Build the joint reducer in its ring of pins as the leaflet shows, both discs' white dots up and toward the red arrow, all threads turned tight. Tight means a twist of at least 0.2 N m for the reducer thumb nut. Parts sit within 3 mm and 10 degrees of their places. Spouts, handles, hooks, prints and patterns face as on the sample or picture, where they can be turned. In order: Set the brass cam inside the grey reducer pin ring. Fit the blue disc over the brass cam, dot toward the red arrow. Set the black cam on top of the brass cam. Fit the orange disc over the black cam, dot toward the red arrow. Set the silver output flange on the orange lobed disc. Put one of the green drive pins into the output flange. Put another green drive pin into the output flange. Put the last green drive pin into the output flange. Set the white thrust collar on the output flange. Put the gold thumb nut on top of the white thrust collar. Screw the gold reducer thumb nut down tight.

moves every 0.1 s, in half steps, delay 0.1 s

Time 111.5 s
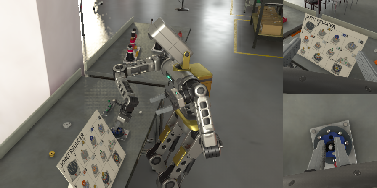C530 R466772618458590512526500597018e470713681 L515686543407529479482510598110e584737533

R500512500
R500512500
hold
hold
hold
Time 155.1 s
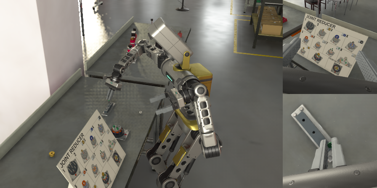C530 R449771697469589467427500569009e508705771 L515686543407529479482510598110e584737533

R522474418e441488468 Le502500500
R526482405
R527486401500502500500
R529490399
R529488399
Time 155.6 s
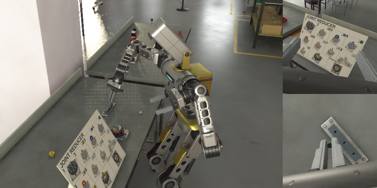C530 R455764676469589467428500569009e493703762 L515686543407529479482510598110e584737533

R531490399500502500500e424490412
R529490399e430492399
R527492399e439492394
R529494399
R529492399498502500500
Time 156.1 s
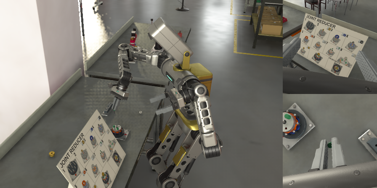C530 R462761648468589468429500570009e473701737 L515686543407529479482510598110e584737533

R528496403
R528498409e480500399
R521504428500500500500e490496416
R512512455
R507514479
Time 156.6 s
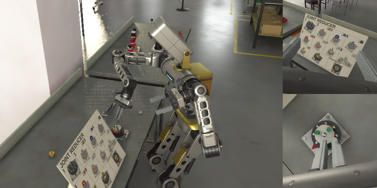C530 R470761623468589468430500571009e466701709 L515687543407529479482510598110e584737533

hold
R500502500
hold
hold
R500502500
R500504500
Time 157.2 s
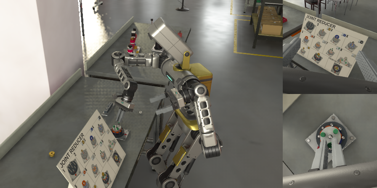C530 R470762620468589468429500571009e465702706 L515686543407529479482510598110e584737533

R500508500
R500510500
R500510500
R500510500
R500510500
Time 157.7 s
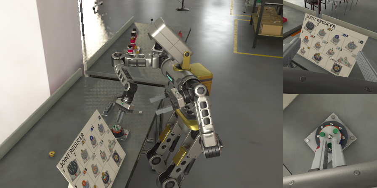C530 R470764620468589468429500571009e465703706 L515686543407529479482510598110e584737533

R500510500
R500512500
R500512500
R500510500
R500510500500502500500
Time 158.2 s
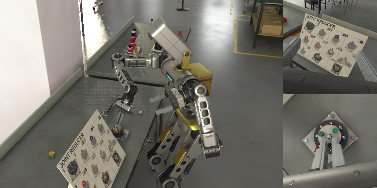C530 R470768620468589468429500571009e465705705 L515686543407529479482510598110e584737533

R500510500
R500510500
R500508500
hold
hold
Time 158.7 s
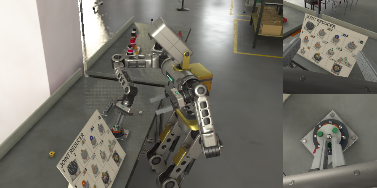C530 R470769620467589468430500571009e466706705 L515686543407529479482510598110e584737533

R500500500500500500500
hold
hold
hold
R500500500500500500506
hold
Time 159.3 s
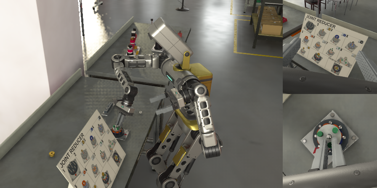C530 R470769620467589468430500571009e466707705 L515686543407529479482510598110e584737533

hold
hold
hold
R499490506502502498500
R498476514502504496500
R497470544505512493500
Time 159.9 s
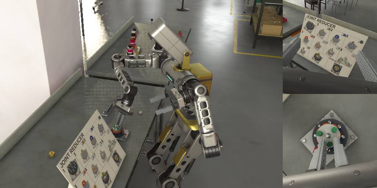C530 R470768621468589469431500572015e466706705 L515686543407529479482510598110e584737533

R494476578509522489518
R494482600510528487500
R493488608510530485500e516480579
R492490610510532485500
R492490610510532485500
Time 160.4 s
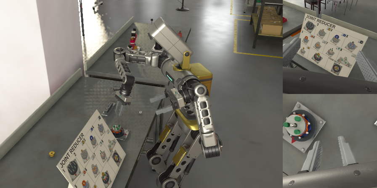C530 R469762645473595483449501586033e468701722 L515686543407529480482510598110e584737533

R493492604508530485500
R494492596508526485500
R497494574506520487500
R498496552503514492500
R499498528502508496500
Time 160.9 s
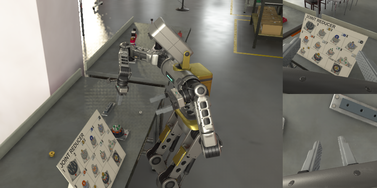C530 R467760669482598494471501596033e477700743 L515686543407529480482510598110e584737533

hold
hold
R498500500
hold
R500500500 B493500502
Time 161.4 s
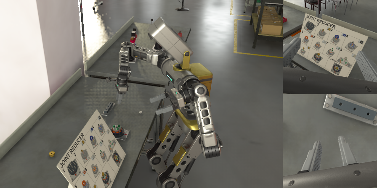C530 R467760671483598495473500596033e478700746 L515686543407529479482510598110e584737533

B480500507
B465500513
B453499518
B445499521
B444499521
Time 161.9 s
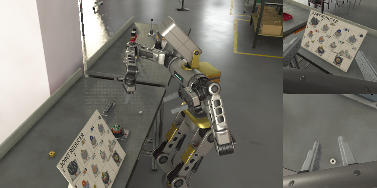C530 R482760672484598495469500595033e488700747 L535687546408529475478510597110e601737538

L502500500 B449499519
B460499515
B474499510
B490500504
L494502499
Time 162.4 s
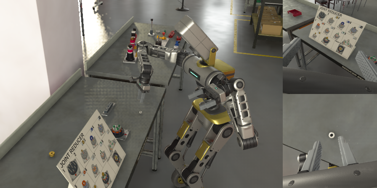C530 R502760675483598494463500593033e505700750 L563686552409529470472510595110e631737549

hold
hold
hold
hold
hold
R500516500
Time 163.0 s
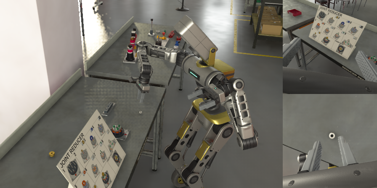C530 R501760675484598494463500593033e505700750 L561687552409529470472510595110e631737549

R498532500
R498546500
R498552500
R500546500
R500532498
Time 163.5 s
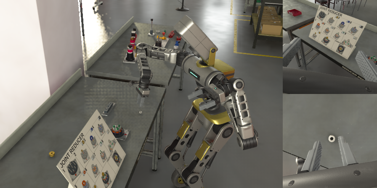C530 R501769675484598494463500593033e505704750 L561687552409529470472510595110e632737549

R500518500
R500506500
hold
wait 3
R498498500
hold
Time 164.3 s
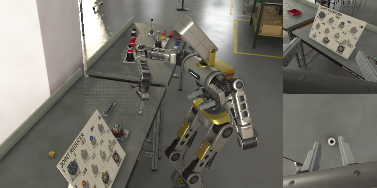C530 R501774675484598494463500593033e505706749 L561687552409529470472510595110e632737549

hold
hold
R500512500
R502524502
R502530502
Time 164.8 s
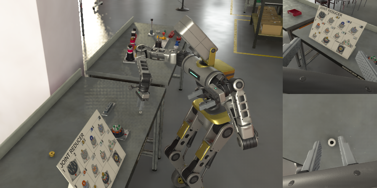C530 R501775675484598494463500593033e504707749 L562687552409529470472510595110e632737549

R500532502
R500528500
R500522500
R500512500
hold
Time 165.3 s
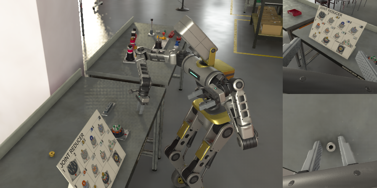C530 R501782675484598494463500593033e504710748 L561687552409529470472510595110e632737549

hold
hold
R500500500500500500477
hold
hold
hold
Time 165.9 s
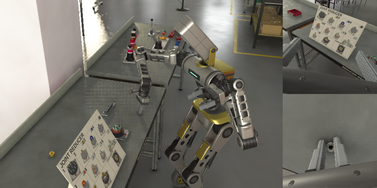C530 R501782675484598494463500593016e504710748 L561687552409529470472510595110e632737549

R498488498500502500500
R495470495500506500500e495480493
R486456478500512500500
R473448457500520500500
R459452435500524498500
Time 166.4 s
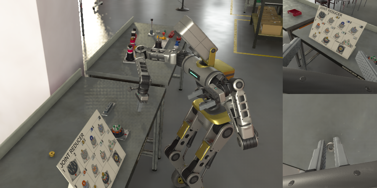C530 R499775672483598495470500595016e503707747 L562686552409529470472510595110e632737549

R450460423500524500500
R447470416500526500500
R446476414500526500500
R446482412500526502500
R444486411500526502500
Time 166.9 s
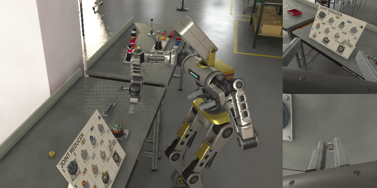C530 R485766650484599499493499600016e497704725 L561687552409529470472510595110e632737549

R444488413500526502500
R444490413498526502500
R446492414498526502500
R450496421500524502500
R461502438500518502500
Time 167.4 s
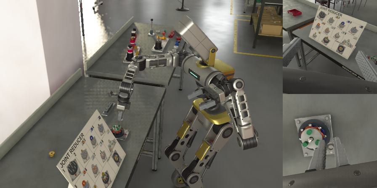C530 R471763626484599503518500598016e498704697 L561687552409529470472510595110e632737549

R474512461500512502500
R486516482500506502500
hold
hold
hold
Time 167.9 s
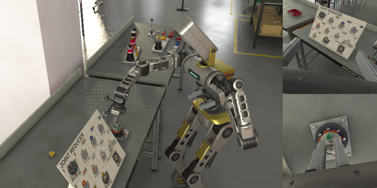C530 R466765619484599504526500597016e504706683 L561687552409529470472510595110e632737549

hold
R498502500
R498504500
R500506498
R500508500
R500510500
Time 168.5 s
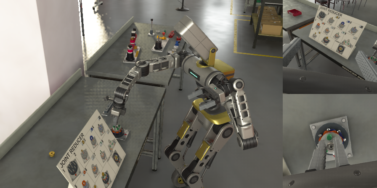C530 R466766619483599504526500597016e504707682 L561687552409529470472510595110e632737549

R500512500
R500512500
R500512500
R500512500
R500510500
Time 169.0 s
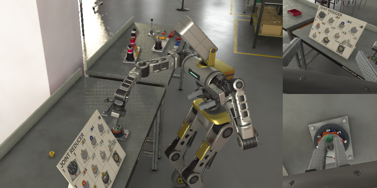C530 R466769619484599504526500597016e504708682 L562687552409529470472510595110e632737549

R500514500
hold
hold
hold
R500500500
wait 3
R500500500500500500510
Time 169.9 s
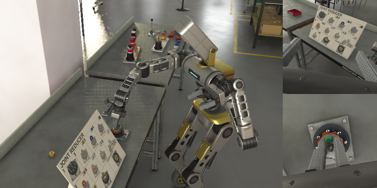C530 R466771619483599504526500597016e504709682 L562687552409529470472510595110e632737549

R500500500500500500506
hold
hold
R500494500
R499476504500496500500
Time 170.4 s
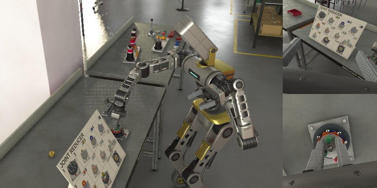C530 R466771619483599504526500597022e504709682 L561687552409529470472510595110e632737549

R498462518500490498500
R499460549500478498500
R501466576498468498523
R501476595499464496500
R502486601501462496500
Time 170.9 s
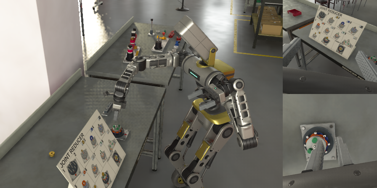C530 R466762631484599501507500600040e499704695 L561687552409529470472510595110e632737549

R502494601501462496500
R502498601501462494500
R501500603501462494500
R499500602501464494500
R497500602501464496500
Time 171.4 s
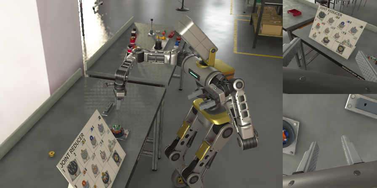C530 R466760659488599496472500596045e497703726 L561687552409529470472510596110e632737549

R493502601503462497500
R489502602503462497500
R485500601503462497500
R481500600503462497500
R477500599503462497500
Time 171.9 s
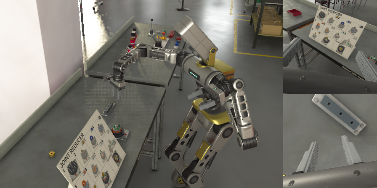C530 R463760686493600495440500580045e504704749 L561687552409529470472510595110e632737549

R473500599505462497500
R471500598505462497500
R468502597502462498500
R466502597502462498500e517494526
R464500596504462499500e511492515
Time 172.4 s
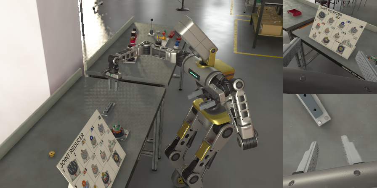C530 R455761713498600495416500555045e512704761 L562687552409529470472510595110e632737549

R460498593504462499500
R460500593504460499500
R463502592504462499500
R464500588504464499500
R469500575504468501500
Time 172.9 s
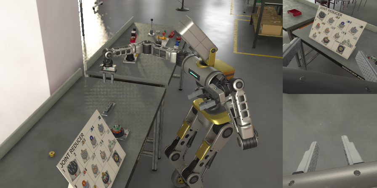C530 R445761739500600498403501522045e514704763 L562687552409529470472510595110e632737549

R477500556504476501500
R486500536504486501500
R493500515502494500500
hold
hold
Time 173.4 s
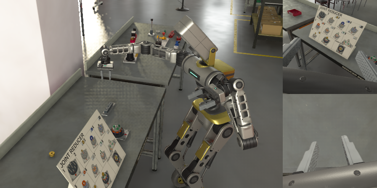C530 R440761750500600500400500507045e512704761 L561687552409529470472510595110e632737549

hold
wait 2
B503500505
B508500514
B516500526
B523501537
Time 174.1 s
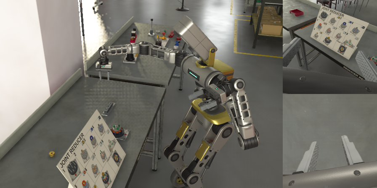C530 R436760744500600500400500504045e509704758 L563686550410529468469510595110e632737549

R497502497 L499502498 B529501548
L501502498 B534502557
R499500497 B539502565
L501500498 B543503571
R499500497 B545503575
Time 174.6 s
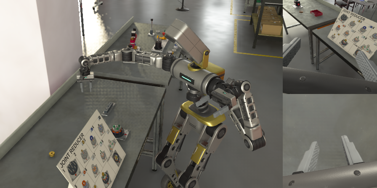C530 R409761698500600500401500484045e479704730 L573687535419529450451510586110e640738548

B546503577
B546503577
B546504576
B544503572
B540503567
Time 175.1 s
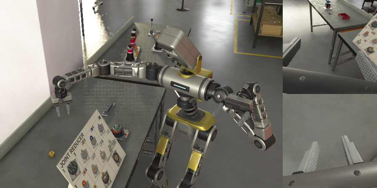C530 R388761627500600500410501456045e446704678 L592686517436529429428510569110e652737550

B536502561
B531502553
R501500502 B525501543
L498500501 B519501531
R499498506 B512500520
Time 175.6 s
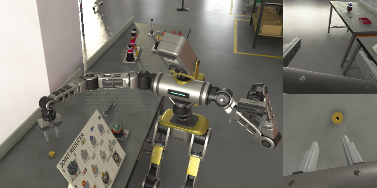C530 R386761575500600501421501439045e432704633 L608687509452529417416510553110e661737554

B505500509
L498498501
R499500503
L500500500
hold
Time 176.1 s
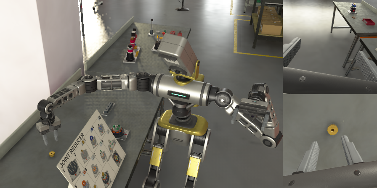C530 R386761570500600500422500437045e431704626 L610686508454529416414510551110e663737554

hold
R499516498
R496532498
R493546497
R493554497
R495558496
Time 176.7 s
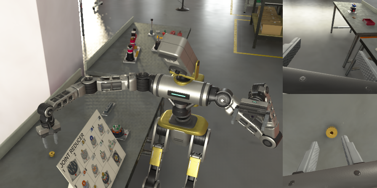C530 R385767569500600500422500437045e431706625 L610687508454529416414510550110e663737554

R496554498500502500500
R499544498
R500530500
R500516500
hold
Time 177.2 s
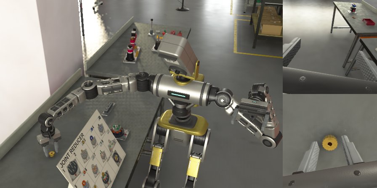C530 R385780568500600500422501438045e432711621 L610687508454529416414510550110e663737554

hold
hold
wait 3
R501500502
hold
hold
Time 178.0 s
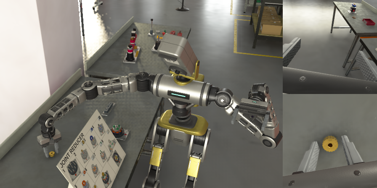C530 R385780569500600500422500438045e432711621 L610687508454529416414510550110e663737554

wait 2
R499500498498498501477
hold
R498500501500500500500
hold
R500496500
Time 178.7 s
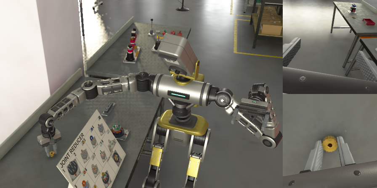C530 R385780569500600500422500437028e432711622 L610687508454529416414510550110e663737554

R502484499500496500500
R504470499500490500500
R512454499500482500500
R522442497500476500500
R538438496500472500500
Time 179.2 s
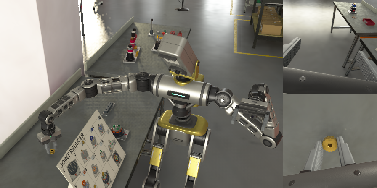C530 R386774568500600500427500432028e431709624 L610687508454529416414510550110e663737554

R550442495500470500500
R552450494500472500500
R546460493502476499500
R535470495502482499500
R524480496500486500500
